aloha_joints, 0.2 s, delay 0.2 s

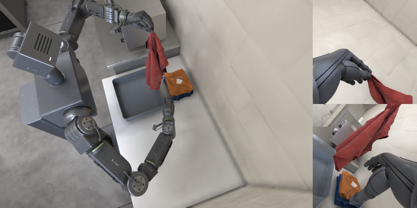R joints 34 61 -60 104 138 -26 -86, 470 -135 253, 23 53 -82, 31 76 58, 75, tips 12 -4 104, 18 83 105, 3 83 105, -10 83 103, -23 83 88. L joints 87 66 -66 131 44 -27 55, 493 86 626, 59 -57 -58, -41 40 -82, 0, tips 14 -38 105, 19 -45 106, 2 -39 106, -10 -38 102, -23 -40 91. Torso joints 898. Base. Camera 309 -500 1208, 11 38 -92, 92 -38 -5
[1.515, 1.145, -1.154, 2.288, 0.762, -0.472, 0.966, 0.00, 0.014, -0.038, 0.105, 0.019, -0.045, 0.106, 0.002, -0.039, 0.106, -0.010, -0.038, 0.102, -0.023, -0.040, 0.091, 0.596, 1.063, -1.047, 1.821, 2.412, -0.462, -1.495, 0.92, 0.012, -0.004, 0.104, 0.018, 0.083, 0.105, 0.003, 0.083, 0.105, -0.010, 0.083, 0.103, -0.023, 0.083, 0.088, 0.898, 0.000, 0.000, 0.000]

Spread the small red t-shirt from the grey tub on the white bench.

[1.527, 1.147, -1.167, 2.280, 0.793, -0.449, 0.940, 0.00, 0.016, -0.064, 0.093, 0.016, -0.028, 0.099, 0.004, -0.032, 0.102, -0.010, -0.038, 0.102, -0.023, -0.041, 0.091, 0.611, 1.066, -1.063, 1.821, 2.410, -0.459, -1.459, 0.92, 0.013, -0.004, 0.104, 0.018, 0.083, 0.105, 0.003, 0.083, 0.105, -0.010, 0.083, 0.103, -0.023, 0.083, 0.089, 0.898, 0.000, 0.000, 0.000]
